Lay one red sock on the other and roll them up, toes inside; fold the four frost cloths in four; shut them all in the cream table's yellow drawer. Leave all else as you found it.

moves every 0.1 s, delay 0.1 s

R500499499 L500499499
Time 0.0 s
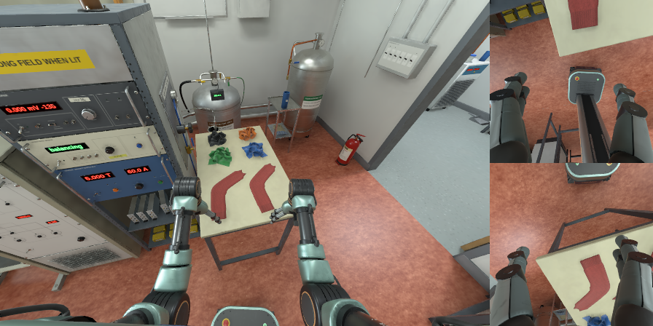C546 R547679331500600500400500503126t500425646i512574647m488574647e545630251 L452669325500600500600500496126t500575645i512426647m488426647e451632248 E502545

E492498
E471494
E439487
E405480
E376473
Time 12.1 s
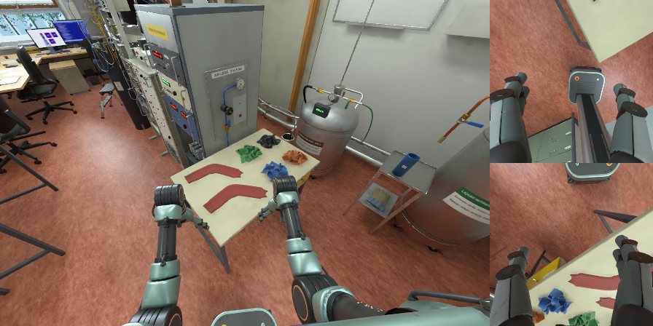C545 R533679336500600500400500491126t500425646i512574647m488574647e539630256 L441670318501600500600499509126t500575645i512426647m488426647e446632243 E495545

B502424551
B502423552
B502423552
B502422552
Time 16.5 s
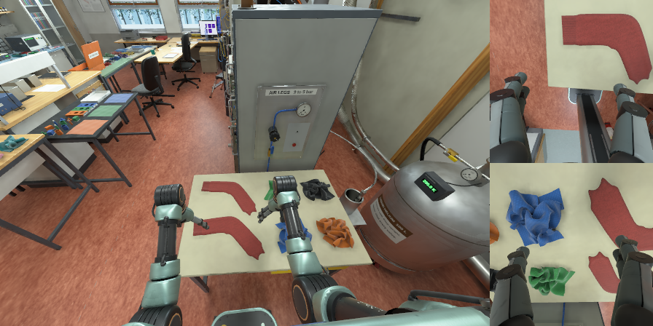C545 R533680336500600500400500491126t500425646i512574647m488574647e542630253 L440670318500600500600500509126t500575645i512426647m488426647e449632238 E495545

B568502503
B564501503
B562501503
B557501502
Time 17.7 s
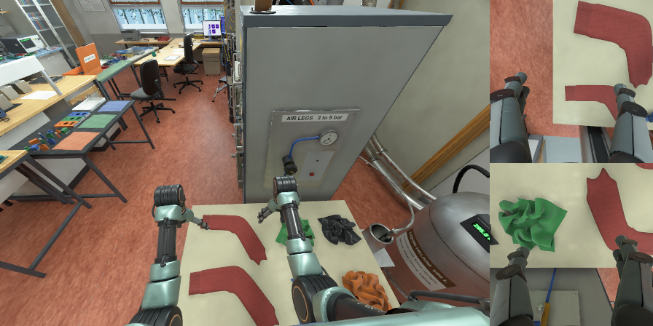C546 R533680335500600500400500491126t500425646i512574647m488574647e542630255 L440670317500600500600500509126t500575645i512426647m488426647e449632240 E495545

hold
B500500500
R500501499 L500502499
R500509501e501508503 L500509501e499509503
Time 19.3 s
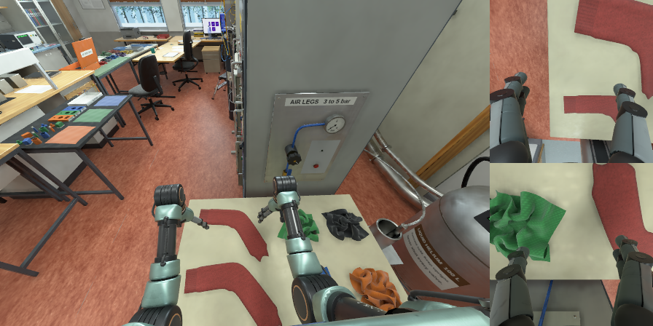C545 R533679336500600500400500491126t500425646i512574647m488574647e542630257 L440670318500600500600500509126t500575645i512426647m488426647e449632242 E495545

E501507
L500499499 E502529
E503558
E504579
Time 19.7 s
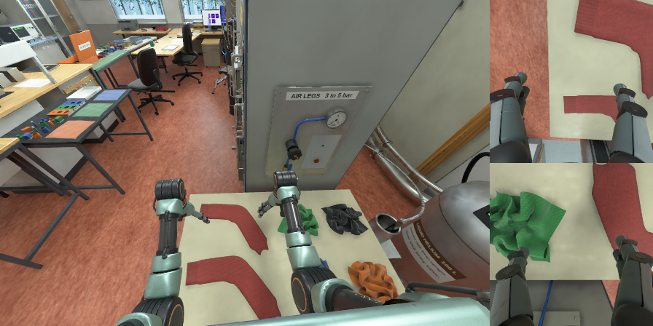C548 R534678336500600500400500491126t500425646i512574647m488574647e542629257 L441668319500600500600500508126t500575645i512426647m488426647e449631242 E495548

E504578
E503555
hold
hold
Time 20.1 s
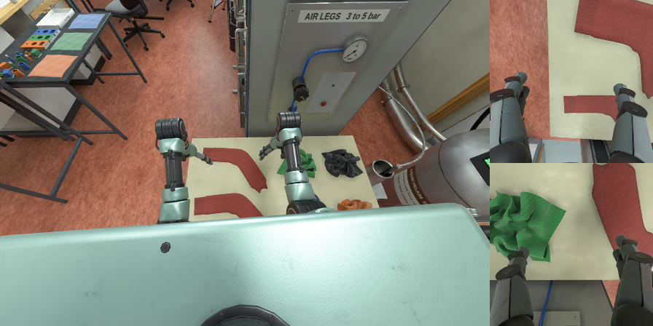C565 R535671340500600500400500493126t500425646i512574647m488574647e542622261 L442661324500600500600500507126t500575645i512426647m488426647e449624248 E496565

hold
hold
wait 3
R500494499e500495501 L500494499e500495501
R500486499e500487501 L500486499e500487501
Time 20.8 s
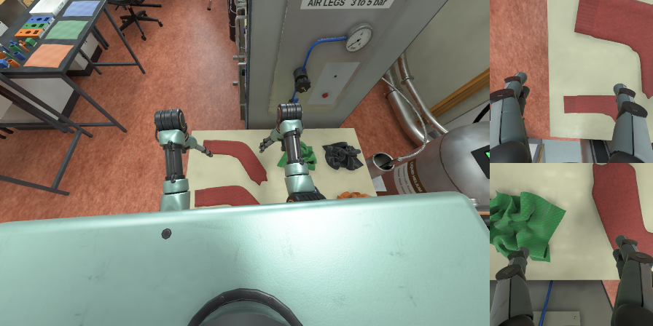C566 R535671340500600500400500493126t500425646i512574647m488574647e542622261 L442661325500600500600500507126t500575645i512426647m488426647e449624248 E496566

R500480499e500480501 L500480499e500480501
R500481499e501480501 L501481499e500480501
R500486499e501485501 L501486499e500485501
hold
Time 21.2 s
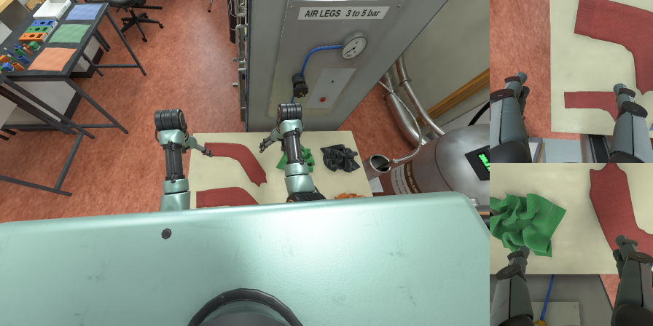C566 R535671340500600500400500493126t500425646i512574647m488574647e542622262 L442661325500600500600500507126t500575645i512426647m488426647e449625248 E496566

hold
hold
hold
hold
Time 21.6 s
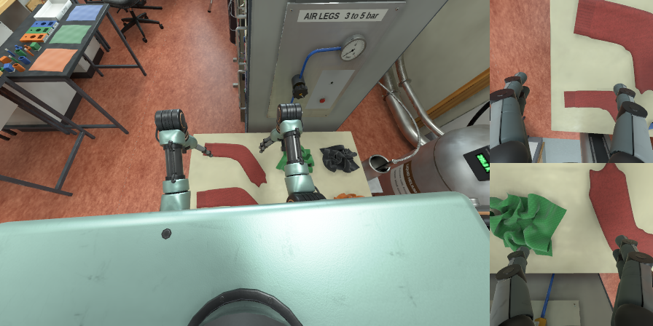C566 R535671340500600500400500493126t500425646i512574647m488574647e542622261 L442661325500600500600500507126t500575645i512426647m488426647e449624248 E496566

R500499498500499500500t500506500i500494500m500494500 L501499501500505500500t500493500i500507500m500507500
R500499498500498500500t500512500i500488500m500488500 L503500505500510500500t500488500i500512500m500512500
R500500498500496500500t500511500i500489500m500489500 L505501509500515500500t500489500i500511500m500511500
R499501498500496500500t500509499i500490499m500490499 L506501510500516500500t500491500i500511500m500511500
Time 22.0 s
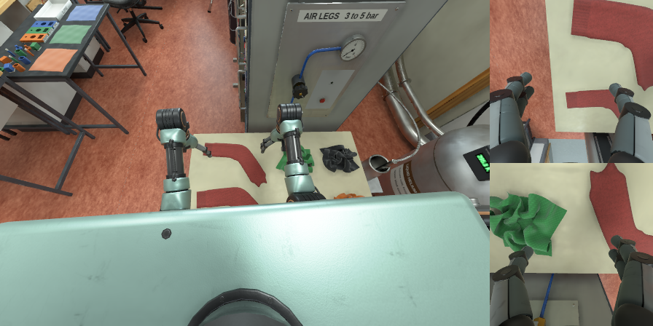C566 R535671340500600500400500491114t500434646i512565647m488565647e542622262 L443661326500600500600500498114t500566646i512435647m488435647e450623249 E496566

R499501498500497500500t500507500i500489500m500489500 L505501507500512500500t500493500i500511500m500511500
Rt500506500i500489500m500489500 Lt500494500i500511500m500511500
Rt500506500i500488500m500488500 Lt500494500i500511500m500511500
Rt500507500i500489500m500489500 L500498499501500500500t500494500i500511500m500511500
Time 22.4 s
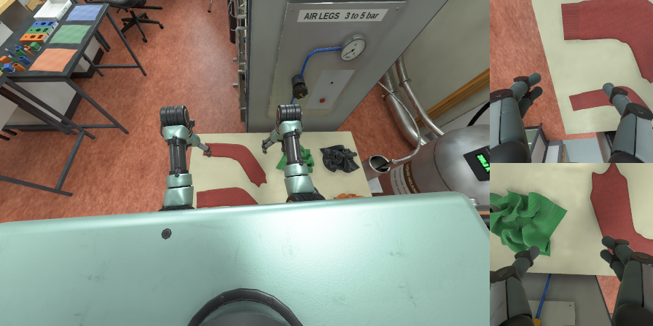C566 R535672340500600500401500487092t500443646i512552647m488552647e542622261 L445662329500600499599500484092t500557646i512448647m488448647e451623252 E496566

Rt500507500i500489500m500489500 L500499499t500493500i500511500m500511500
Rt500508500i500489500m500489500 Lt500492500i500511500m500511500
Rt500509500i500495500m500495500 Lt500491500i500505500m500505500
Rt500509500i500495500m500495500 Lt500491500i500505500m500505500
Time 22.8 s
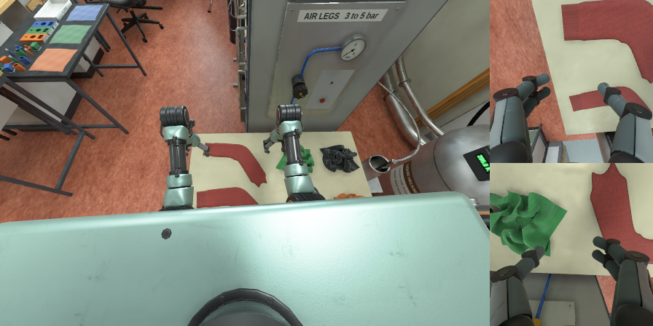C566 R535672340500600500401500488070t500451646i512539647m488539647e542622261 L445662329500600500599500484071t500549646i512461647m488461647e451623252 E496566

R500498499t500509500 L500498498t500491500
Rt500499500 Lt500501500i500501500m500501500
R500498498t500505499i500493499m500493499 Lt500495499i500507499m500507499
Rt500504500i500499500m500499500 Lt500497500i500501500m500501500
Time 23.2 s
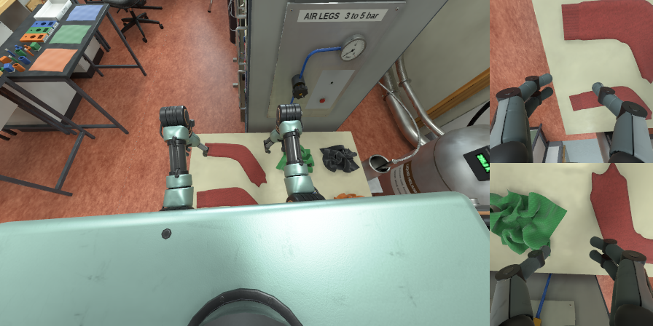C566 R535671340500600500401500488060t500458646i512536647m488536647e542622261 L445662329500600500599500484062t500542646i512464647m488464647e451623252 E496566

Rt500507499i500496499m500496499 Lt500495500
Rt500502500i500503500m500503500 L500499499t500497500i500498500m500498500
R500499499500502501500t500501500i500499500m500499500 L500500501500502500500
R500500498499506502500t500504500i500497500m500497500 L500502505500507500500
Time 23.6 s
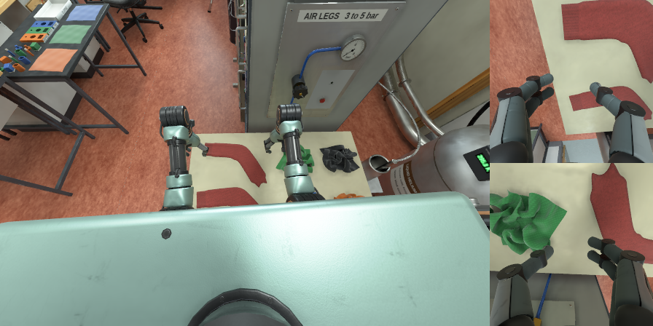C566 R535671340500600500401500488052t500464645i512533646m488533646e542622261 L445662329500600500599500484055t500537646i512465647m488465647e451623251 E496566

R500502497498511503500t500502500i500499500m500499500 L500505509500512500500
R499504496497514504500t500504500i500498500m500498500 L500507513500516500500
R498505495497516504500t500500501i500502500m500502500 L501509514500517500500
R498506493496517504500t500499500 L502509515500518500500
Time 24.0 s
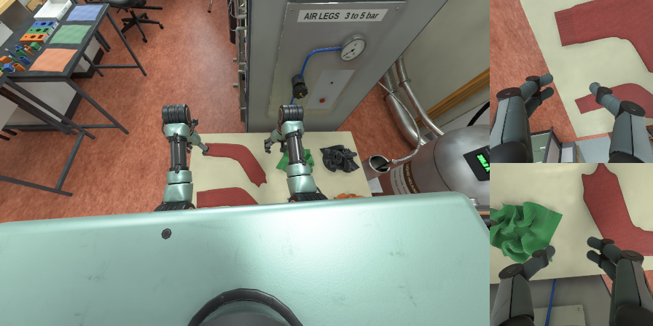C566 R535673339495600497400495504047t500467645i512531646m488531646e544622261 L445664333500600500594500466055t500537646i512465647m488465647e450622255 E496566

R497507492496517504500t500499500 L503510513500518500500
R496507492497517505500 L503510513501519500500
R495507492497517505500 L503512512501519500500
R495508491497517505500 L503512512500518500500
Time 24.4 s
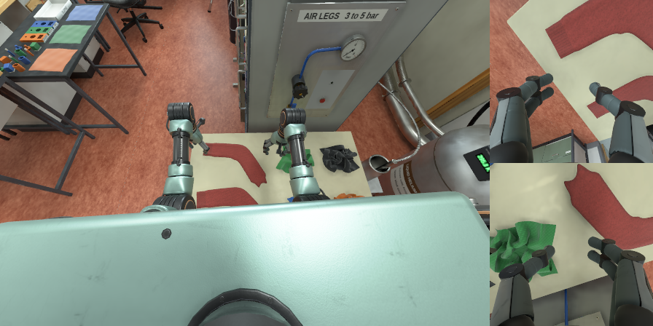C566 R533676336488599494404490528050t500466646i512533646m488533646e546623260 L446669339500600500582500443055t500537646i512465647m488465647e449620259 E496566

R494509490496517505500 L504513512500518500500
R494509490496517505500 L504512512501519500500
R493508491496516504500 L505513511501518500500
R493509490496516504500 L505513511501518500500
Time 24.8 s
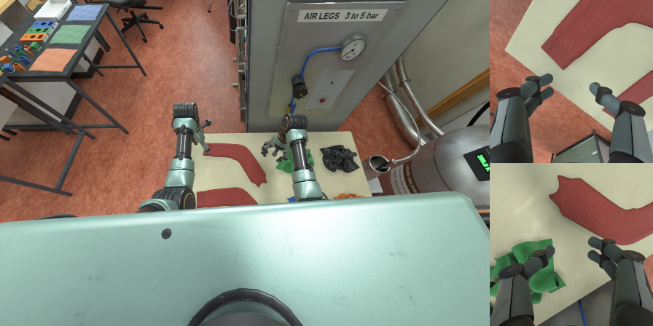C566 R531679332480598493415486550050t500466646i512533646m488533646e549624257 L447675344500600500565500424055t500537646i512465647m488465647e449618264 E496566

R491510489495517504500 L506514510500518500500
R491511489495517504500 L507515509501518500500
R489512488495516504500 L508516509501518500500
R487513486495517505500 L509517509501519500500
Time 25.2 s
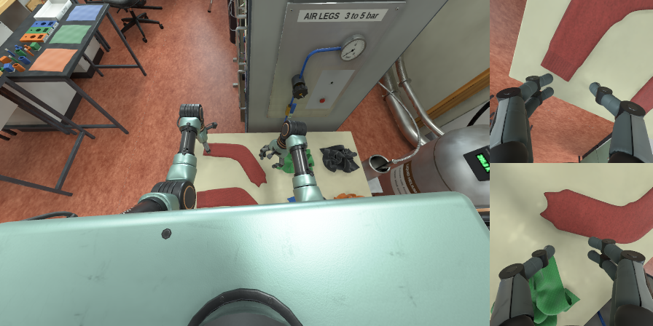C566 R527684328473596491430486570050t500466646i512533646m488533646e549625254 L450681349500600500543500410055t500537646i512465647m488465647e449616268 E496566

R486513485494517505500 L510517509501519500500
R485514485494517505500 L511519508501518500500
R483514485495516504500 L511519508501518500500
R482516483494517504500 L512520508501519500500
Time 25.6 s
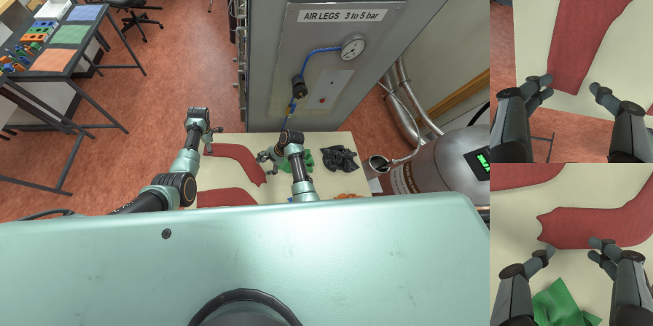C566 R521690323464593491450489586050t500466646i512533646m488533646e549625250 L454689353500600501518501402055t500537646i512465647m488465647e450612274 E496566

R484514486495514504500 L511517506501516500500
R488511489496511503500 L509513504501512500500
R493506492498507502500 L506508502501508500500
R497502496
